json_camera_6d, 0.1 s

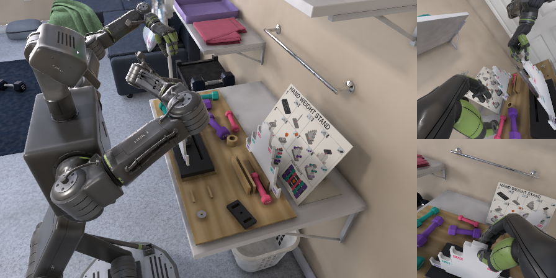R -125 -157 1164, -1 41 91, 96 -24 12, 5, tips 16 35 124, 24 55 125, 7 55 125, -10 43 56, -22 42 51. L -168 -372 1330, 33 89 33, -61 -7 79, 42, tips 15 -18 124, 24 -75 125, 6 -75 125, -10 -40 66, -21 -39 60. Base. Camera 953, -1 -75 -66
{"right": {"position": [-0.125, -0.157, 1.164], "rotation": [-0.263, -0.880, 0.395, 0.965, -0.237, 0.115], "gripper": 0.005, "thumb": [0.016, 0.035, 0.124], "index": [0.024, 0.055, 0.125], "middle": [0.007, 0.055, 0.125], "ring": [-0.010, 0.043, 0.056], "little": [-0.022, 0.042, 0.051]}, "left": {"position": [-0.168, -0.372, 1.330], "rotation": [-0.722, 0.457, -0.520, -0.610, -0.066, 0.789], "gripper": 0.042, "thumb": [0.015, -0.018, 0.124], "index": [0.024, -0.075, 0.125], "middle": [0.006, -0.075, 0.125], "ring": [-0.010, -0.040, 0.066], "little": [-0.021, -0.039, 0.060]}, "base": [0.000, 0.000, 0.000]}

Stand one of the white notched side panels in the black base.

{"right": {"position": [-0.125, -0.155, 1.162], "rotation": [-0.263, -0.881, 0.394, 0.965, -0.237, 0.115], "gripper": 0.000, "thumb": [0.018, 0.051, 0.119], "index": [0.022, 0.047, 0.123], "middle": [0.006, 0.048, 0.121], "ring": [-0.010, 0.043, 0.055], "little": [-0.021, 0.041, 0.051]}, "left": {"position": [-0.168, -0.372, 1.330], "rotation": [-0.722, 0.457, -0.520, -0.611, -0.066, 0.789], "gripper": 0.042, "thumb": [0.015, -0.018, 0.124], "index": [0.024, -0.075, 0.125], "middle": [0.006, -0.075, 0.125], "ring": [-0.010, -0.040, 0.066], "little": [-0.022, -0.040, 0.059]}, "base": [0.000, 0.000, 0.000]}
